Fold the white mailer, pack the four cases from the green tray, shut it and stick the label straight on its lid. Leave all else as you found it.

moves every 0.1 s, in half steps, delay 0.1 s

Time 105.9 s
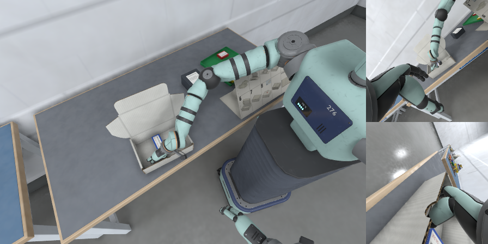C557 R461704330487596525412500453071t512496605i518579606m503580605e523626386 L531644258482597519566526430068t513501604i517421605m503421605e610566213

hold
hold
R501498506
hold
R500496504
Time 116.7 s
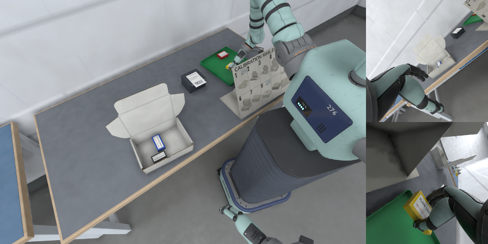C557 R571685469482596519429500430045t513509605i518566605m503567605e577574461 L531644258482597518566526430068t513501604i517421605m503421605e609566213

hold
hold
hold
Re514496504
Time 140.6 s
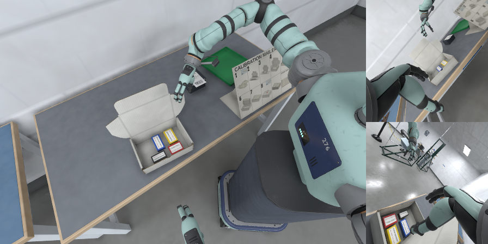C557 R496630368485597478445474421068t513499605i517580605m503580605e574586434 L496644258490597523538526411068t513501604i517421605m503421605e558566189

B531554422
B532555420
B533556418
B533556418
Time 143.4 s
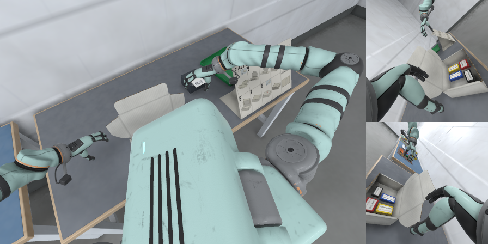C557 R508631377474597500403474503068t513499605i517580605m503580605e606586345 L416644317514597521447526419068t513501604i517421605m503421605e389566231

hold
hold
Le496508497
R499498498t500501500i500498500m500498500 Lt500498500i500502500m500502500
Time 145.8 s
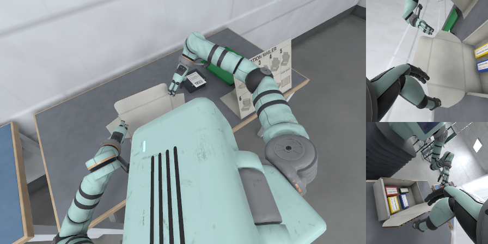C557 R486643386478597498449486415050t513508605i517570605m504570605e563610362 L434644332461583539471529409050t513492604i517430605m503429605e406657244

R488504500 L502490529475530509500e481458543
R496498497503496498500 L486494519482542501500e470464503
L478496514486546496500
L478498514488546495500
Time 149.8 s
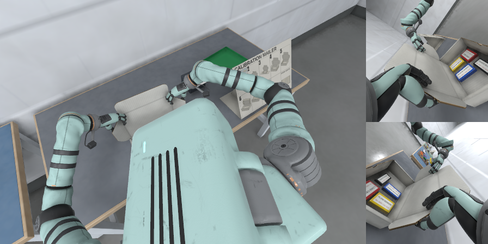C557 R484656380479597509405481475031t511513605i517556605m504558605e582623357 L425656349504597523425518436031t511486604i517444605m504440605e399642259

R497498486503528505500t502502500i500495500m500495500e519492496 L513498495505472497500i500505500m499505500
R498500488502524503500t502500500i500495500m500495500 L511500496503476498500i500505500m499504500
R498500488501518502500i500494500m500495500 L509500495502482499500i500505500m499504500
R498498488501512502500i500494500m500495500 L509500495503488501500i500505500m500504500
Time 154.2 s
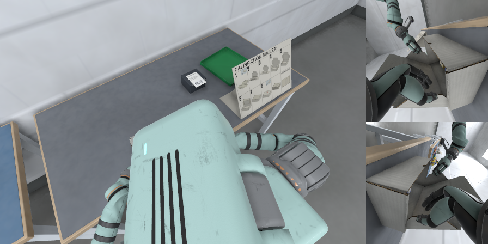C557 R494680352454550574412483457019t512521604i518554605m504552605e606655321 L443680325465550579414516452019t512478605i518445604m505448605e422669209

hold
hold
Rt500501500
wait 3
R514478481498500497500t500494500i500506500m500506500 L508476477496500497500t500505500i500495500m500494500
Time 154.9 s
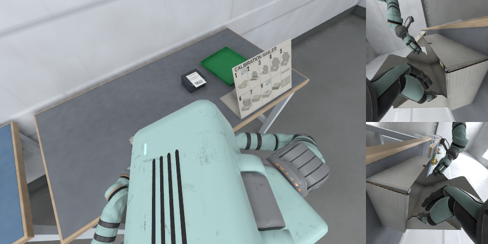C557 R494680352454550574411483457015t513525604i518553606m503553605e606655321 L443680325465550579414516452016t512475605i518447605m504447605e422669209

R532460466494498494500t500489500i500511500m500511500 L509458454492502498500t500510500i500489500m500488500
R556462480495498496500t500484500i500516500m500516500 L483462441493502499500t500515500i500484500m500484500e472468454
R572470506495500496500t500482500i500518500m500518500 L450472443495502498500t500518500i500482500m500482500e446442445
R574470530488504495500t500483500i500517500m500517500 L424478462488502491500t500518500i500483500m500483500
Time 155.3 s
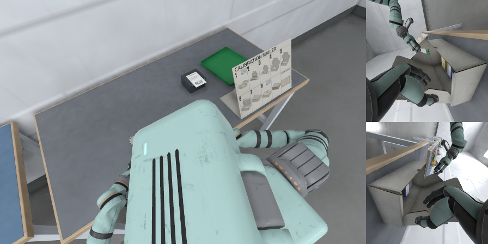C557 R503674348455554571411484456039t513514605i518566606m503565606e613648321 L441674315466554577414515452039t512486605i518434606m504434605e419665203

R566464544479508496500t500501500i500498500m500498500 L411476488480502481500
R532448544466516492500t500501500i500497500m500498500 L420470529470504471500
R499432539455522489500t500498500i500502500m500502500 L434462562461506462500e401398597
R484426537448522488500t500488500i500512500m500512500 L440458577456506458500e430422612
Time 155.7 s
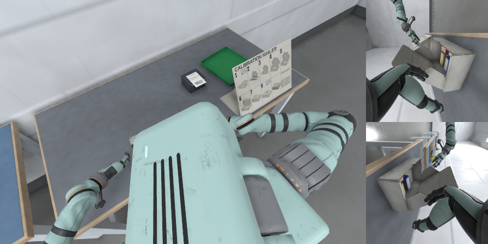C557 R514665356464570562407481468051t513507605i518571606m503571606e622626327 L424669316479572566415521451068t512501605i518421606m504421605e397643204

R481424536445524487500t500484499i500516499m500517500 L445456579455506456500e458448617
R482422533447524486500t500487498i500512498m500513499 L452454577457506455500
R479420528448524488500m500508499 L463458581458508457500
R470424528448526488500 L491474590461508467500
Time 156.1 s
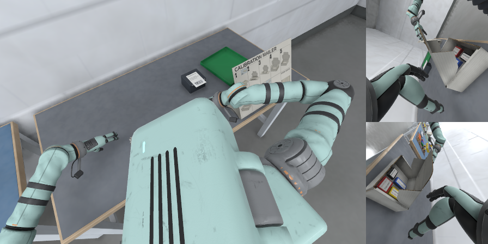C557 R510650363482592534402483493081t513492604i518587605m503588605e614607341 L413661333509592538421530446068t512501605i518420606m504420605e387631230

R459430530450530489500 L523494599464508481500
R435440527458538487500 L557516594475508496500
R411450522471544484500 L580530581484506509500
R395462513484546484500 L587536573490506515500
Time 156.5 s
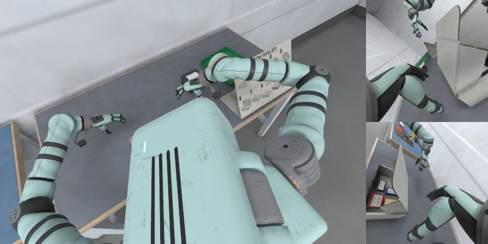C557 R498636369496600503403495523081t513490603i518589604m503590605e599601352 L420662353522597514421526445068t512501605i518420606m504420605e392628261

R387476503491546484500 L589536569493506516500
R388494485495548487500 L589538569493506516500
R392510467496548489500 L584536565494506515500
R403526449498544492500 L555520540497504511500
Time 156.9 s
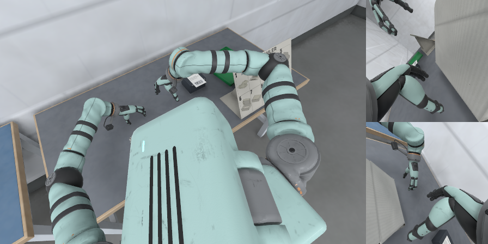C557 R475633369508599493418510556081t513490603i518589604m503590605e569596362 L439671369512599506415513448068t512501605i518420606m504420605e407627282

R418534440500538496500 L520506512
R451522457499524498500 L505500497
R482508480500508500500
hold
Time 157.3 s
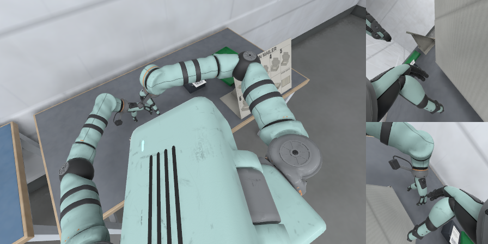C557 R460639360510599489433515573081t513490603i518589604m503590605e546593361 L443673372509600505414510449068t512501605i518420606m504420605e414626288

hold
hold
hold
hold
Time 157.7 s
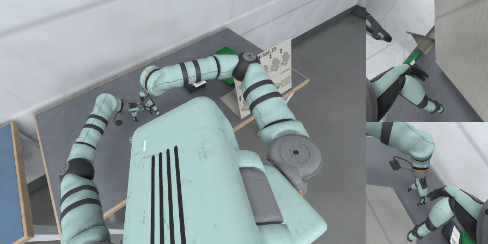C557 R461639360510599490433514573081t513490603i518589604m503590605e546593361 L443673373508600505414510449068t512501605i518420606m504420605e414627288

R499498498
hold
hold
hold
hold
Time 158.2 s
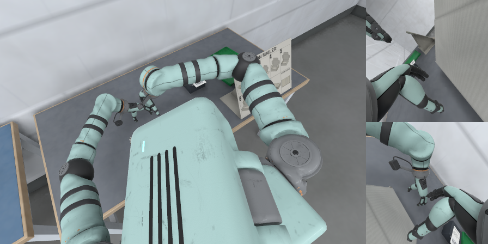C557 R460639360510599490433514573081t513490603i518589604m503590605e546593361 L443673372508600505414510449068t512501605i518420606m504420605e414627288

hold
R501496497
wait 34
R519514464507500508500
R536534434515500515500
R543546425520500516500
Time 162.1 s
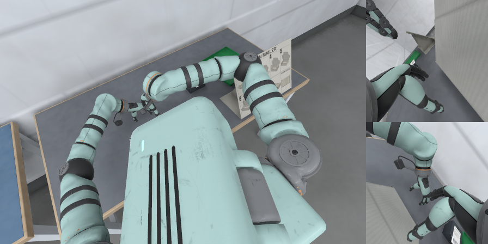C557 R463642355506600494433509573081t513490603i518589604m503590605e547594361 L443673373509599505414510449068t512501605i518420606m504420605e414627288

R541554429522500520500e514546504 L503498496
R536562437520500519500 L504510491
R531570444516500516500 L507526487
R526576451514500513500 L507544484e502520492
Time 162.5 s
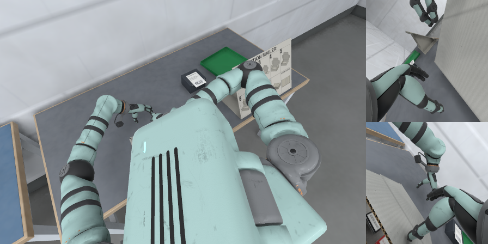C557 R470655342492599509433487573081t513490603i518589604m503590605e551602362 L444675371508600505415510449068t512501605i518420606m504420605e414628288

R523580455511500512500 L510560481
R521582463510500510500 L510570481
R517582470513500511500 L510572481
R515576478516500512500e503572477 L511552478
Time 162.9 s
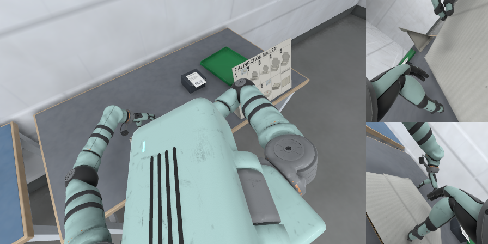C557 R474673333483597518435475571081t512490603i518589604m503590605e550620360 L446690368509599505414510449068t512501605i518420606m504420605e415634285

R512566484518500515500t501499499e503558477 L512526477
R507548492521500521500e504548479 L507508484
R503528501524500523500 Lt501498500i500501500m500501500
R498520513523500521500t502502500 Lt502493501i500504501m500503500
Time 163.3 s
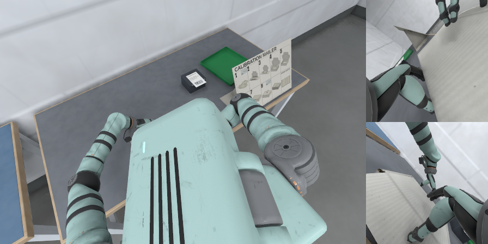C557 R476684331469589533440455566081t512489602i518589604m503590605e552636354 L447695365508599505415510449068t511501605i517420606m504420605e415639282

R493514520519500517500t502503501 Lt501491501i500506501
R494510517513500511500t502505502 L502500499t501493501
R497506506t502507502 Lt501498500i501502500
R509504483t501510503 Lt501502500m500499500
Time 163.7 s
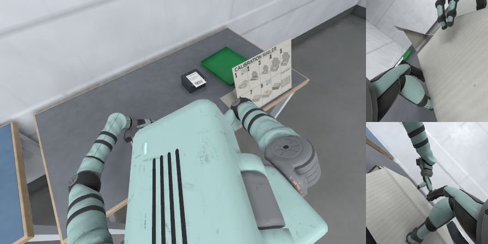C557 R475686333463584540443445561081t514487602i518589604m503590605e552638353 L447695365508600505415510449058t512494606i517425606m504423605e416639282

R520508461505500504500t501511503e506532483 Lt501503499i501498499
R526510451506500506500e505540476 Lt501504500m500498500
R526510451506500506500t501503501 Li500497500
R526510456507500505500 Lt501503500
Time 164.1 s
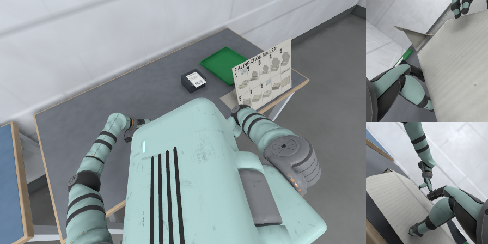C557 R479688325460582542445442560079t514497605i518589604m503590605e554644349 L447696365509600505414510449062t512497605i518424606m504422605e415639282

R521510461507500505500t500498499e524546466 Li500498500
R510506485505500504500t500497499 Lt501500500i500501500
R497500511505500504500t499494499 Lt501497500i500502500m500501500
R490500519505500504500t498493499
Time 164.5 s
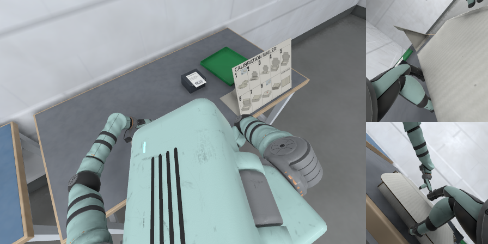C557 R482690320458578545447438557081t514496604i518589604m503590605e558653343 L447695365508600505414510449064t512498605i517422606m504421605e415639282

R488498520
R488490523 Lt500501500
R487482526 Lt500502500i500499500m500499500
R488480523e490474519 Lt500503500
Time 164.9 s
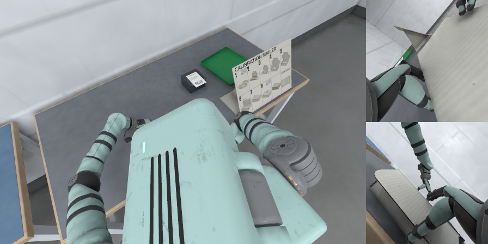C557 R479689325457577547448436557081t513486602i518589604m503590605e557649347 L447695365508600505415510449062t512497605i517423606m504422605e415639282

R490482519t499505502e491476517 Li501498500
R492482518t499506502e493480513
R491482517499500498500t499508503e494480515
R491482517498500497500t499509503e494478515 Lt501498500i501501500m500501500
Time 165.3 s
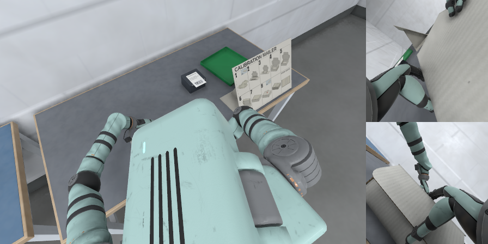C557 R478685329457577546448437557081t513484601i518589604m503590605e556646349 L447696365509599505415510449064t512499605i517422606m504421605e416639282

R489480518498500497500t499510503e494476515 Lt501497500i501502500
R488480520496500497500t499511504e494474515
R488480520496500497500t499511504e494474515 Lt501499500i501500500
R488476520495500496500t498511503e494470515 Lt501501500i501499500
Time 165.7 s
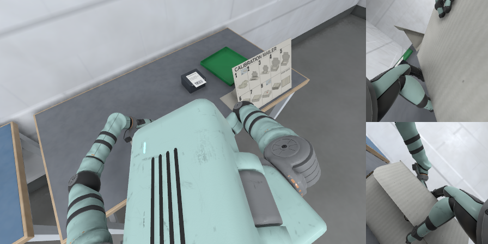C557 R476682332458579544446439558081t513486602i518591603m503591605e555641352 L447696365509600505415510449061t512496605i516424606m504422605e415639282

R488474523494500494500i499497501m500498501e494464517 Lt501502500i501498500m500499500
R483482528493500492500t499511503i499496501e492462518
R482492529492500491500e490464515 Lt501502500
R487502521486500487500i500496501e489464513 Lt501502500
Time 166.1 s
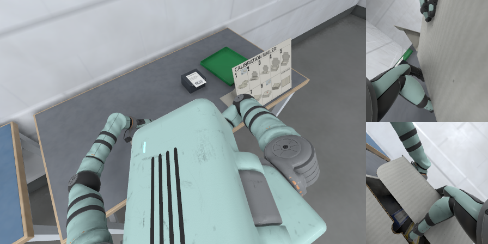C557 R473678338462583541444444561081t512491604i517590603m503590605e554635355 L447696365509599505415510449063t511498605i516423606m504421605e415639282

R491508512480500481500e489464513 Li501498500
R492510507476500477500t500504501i501495501m500498500e486464512
R495510503476500477500t501504501e486464512 Lt501500500i501499500
R497510499476500477500t500504501i501491503 Lt501497500i501501500m500501500
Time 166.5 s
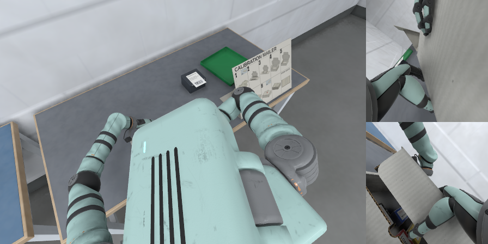C557 R471680340473592529438461568081t512492604i517592602m503592605e552628358 L447696365509600505415510449065t511499605i516422606m504421605e415639282

R500510496476500477500t500504501i500488504m501495501 Lt502496500i501502500
R504508491477500479500i500488504 Li501502500
R506510485479500479500t499503501i500489503 Lt501500500i501500500
R507510484479500479500 Lt501502500
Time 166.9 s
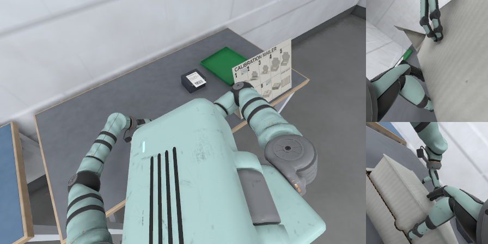C557 R472683339488598513434482573081t513492604i518586605m504588605e550623359 L447696365509599505415510449060t512495605i516424606m504422605e415639282

R507512484478500480500m500500501e488478502 Li501498500m500499500
R505512488481498483500t500499500i500493501m499502500 Lt501503500
R502510492485498485500t500496499i500495501
R502506495491500491500
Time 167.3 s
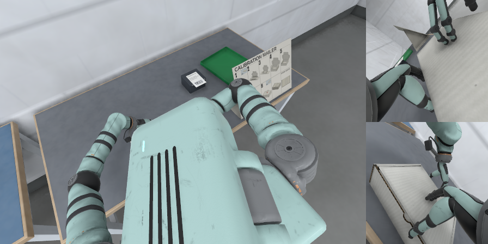C557 R473686336501600499432501573078t512493604i518578607m503590606e548619359 L447696365509600505415510449063t512498605i517422606m504421605e415639282

Rt500497499i500501500
Ri500506498 Lt500502500
Ri500509498 Lt500501500
Ri500510497m501498500
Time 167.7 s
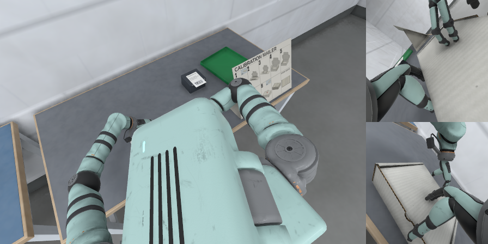C557 R473686335503600497432505574081t512490603i518580606m503591605e547618359 L447696365509600505415510449065t512499605i517422606m504421605e415639282

Ri500507499 Lt501497500i501501500m500501500
Ri500504499 Lt501496500
hold
Rm501497501 Lt501499500
Lt500501500i501499500
Lt500502500m500499500
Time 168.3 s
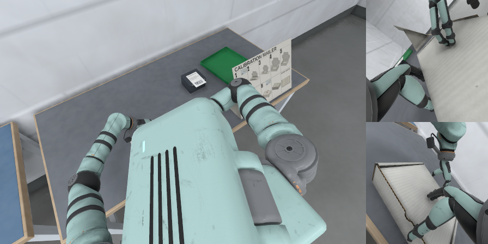C557 R473686336503600497432505574081t512490603i518589604m503591604e547619359 L447696365509599505415510449061t512496605i517423606m504422605e415639282

R503486498t500509501i500491501m500492501 L498486501t500503500
R506456499500498500500t500515501i500486501m500487501 L494462510i501499500
R522434511501492502500t500515501i500486501m500488500 L490436515t500504500i500498500m500499500
R554438532503482505500t500511500i500490500m500488500 L489416509502498499500
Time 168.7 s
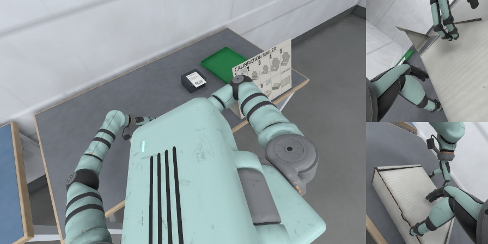C557 R474680336503600497431504573067t513500605i518578605m503581605e548616360 L446690366509599505414510449064t512499605i518422606m504421605e415637283

R582450548505472509500t500505500i500495500m500495500 L484414484502488499500
R596458556506466510500t500503500i500497500m500495500e655448494 L474434441500476500500e418474431
R599460559508466509500t500504500m500499500e657440474 L465456409501468497500e408478400
R598462557508466509500t500508500i500496500m500498500e653436454 L460466396501464497500e417476388
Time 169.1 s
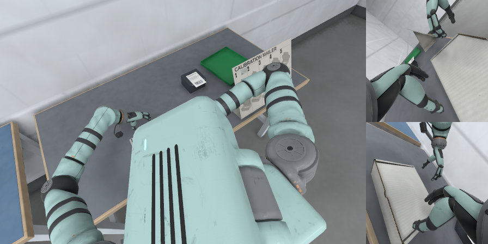C557 R492670347496600501417497556052t513507605i518571605m503573605e574605362 L441675360507599507422510439068t512501605i518421606m504421605e403630276

R598464557506464510500t500501500i500499500 L458468393501462497500
R599464559506464510500t500498500m500498500 L459470394501464497500
R581468551505472509500 L460470396501464497500
R541482528503488505500i500501500 L461468398500462496500
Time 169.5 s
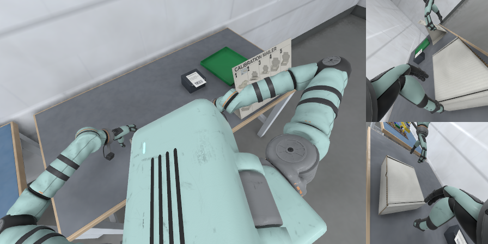C557 R513662359488599504406488533048t513510605i518570605m503572605e604590348 L432668337506599511442513419068t512502605i518421606m504421605e387623251

R509496509501498502500 L461470398498462497500
L460470396499464498500
L469476416501470497500
L487486457
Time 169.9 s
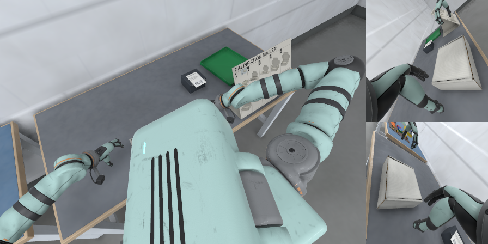C557 R515661362486599504406486530050t512508605i518570605m503571605e608587344 L423662316504599514467514407068t512502605i518421606m504421605e382612226

L498496488
R503498501 L500498500498500501500
hold
hold
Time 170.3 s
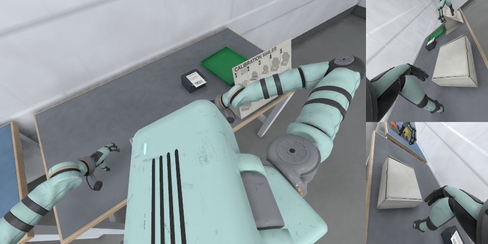C557 R515661362487599504406486530050t512508605i518570605m503571605e608587344 L422661313504599513471514405068t512502605i518421606m504421605e382608220

R503504537515516510500t500505500i500495500m500495500 L478500531497524504500t500497500i500502500m500505500
R505510575528532521500t500510500i500490500m500489500 L456500566494546506500t500491500i500508500m500510500e495518569
R505514591531540526500t500512500i500488500m500488500 L451498580492554507500t500490500i500509500m500512500e501532591
R505512596533542527500t500503500i500498500m500499500 L452496582492556507500t500491500i500509500m500510500
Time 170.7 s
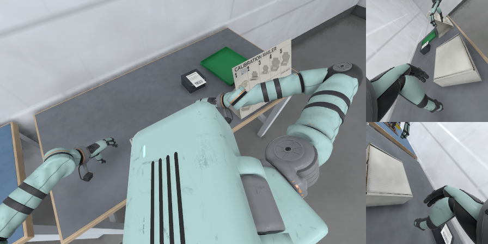C557 R516663373479596519413473541037t512514605i518564606m503564605e610592344 L416661322504600509450510414058t512497605i518425606m504427605e382610227

R506512593536540528500t501509498i500494499m500497499 L453496579494556506500t500492500i500508500m500505500
R507512590536540528500t500502500i500497500m500497500 L453496576494554506500t500500499i500499500m500501500
R504512589536542528500t500504499i500495499m500496499 L453496576495554507500t501493499i500504499m500504499
R504512589536542528500t501510498i500492498m500495499e469604501 L455496571495552507500t500499500i500502500m500501500
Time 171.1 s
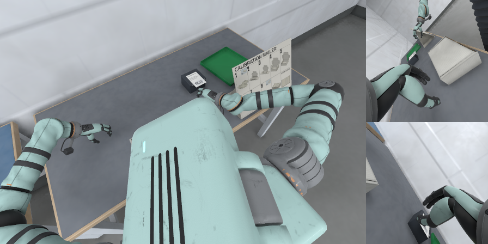C557 R516666395472582549436446554025t513521604i518558605m503559605e611610344 L405661340503600502418504442044t512490605i518432606m504434605e386616251

R503514592536542528500t500501500i500499500m500499500e457602501 L473498542497532506500t500497500i500503499m500502500
R503516592536542528500t500505499i500497500m500498500 Lt500490499i500507499m500503500
R501514589535542526500t499495502i500504502m500501501 L498496497t500499500i500501500m500499500
R501512580533538525500t500496501i500503501 Lt500501500i500499500
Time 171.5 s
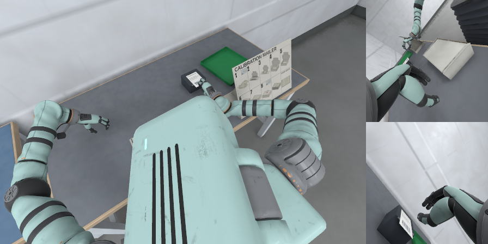C557 R517669419478558578470420551017t513525603i518554605m503557605e598637343 L401661348500600500409500460032t513482604i517438605m504437605e394616270

R500508546520524516500
R499502514t500498500
hold
hold
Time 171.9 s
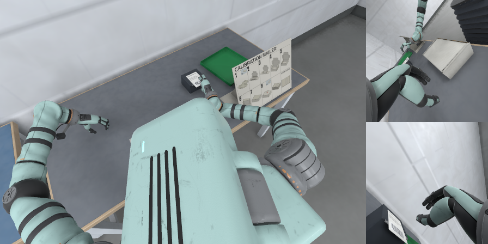C557 R517670426483550585481414546023t513521604i518557606m503558605e591644343 L400661348500600500409500459039t513486604i518435605m504435605e394615270

hold
B496493505
B489480514
B482467523
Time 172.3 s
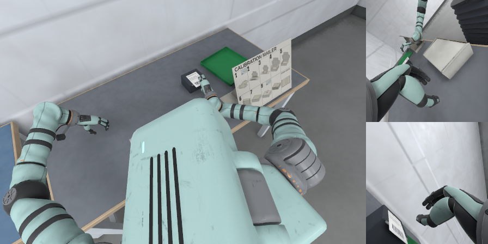C557 R516670426482550585480414546024t513521604i518557606m503558605e592644343 L400662346501600500409501458039t513486604i518435605m504435605e395615269

B478458529
B475452532
B474451533
B476456530
